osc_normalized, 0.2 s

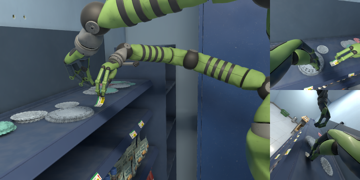R 737 92 1191, 20 42 -89, 0 91 42, 0, tips 15 34 146, 24 45 143, 6 47 144. L 698 251 1264, 1 -56 -83, -100 0 -1, 0, tips 15 -35 146, 23 -45 144, 6 -45 143. Camera 333 903 1382, 30 -93 -20, -95 -30 -4

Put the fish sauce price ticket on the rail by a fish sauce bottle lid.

[-0.037, 0.032, 0.133, 0.000, 0.000, 0.000, 1.00, 0.000, 0.000, 0.000, 0.000, 0.000, 0.000, 0.000, 0.000, 0.000, 0.000, 0.000, 0.000, 0.000, 0.000, 0.000, 1.00, 0.000, 0.000, 0.000, 0.000, 0.000, 0.000, 0.000, 0.000, 0.000]
